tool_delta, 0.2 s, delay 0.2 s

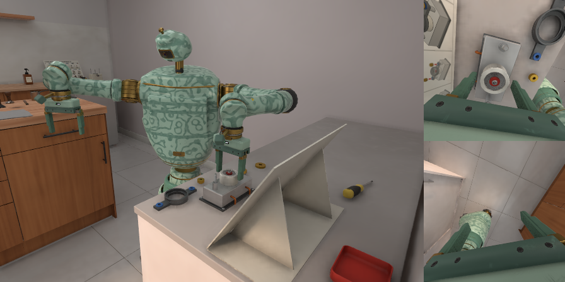R -549 294 950, 0 100 0, -99 0 10, 110. L 66 362 756, -1 100 0, -76 0 66, 76. Base. Camera 447, 1 32 95, 100 -2 0

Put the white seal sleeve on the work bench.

R500500500 L500500508 B500500500
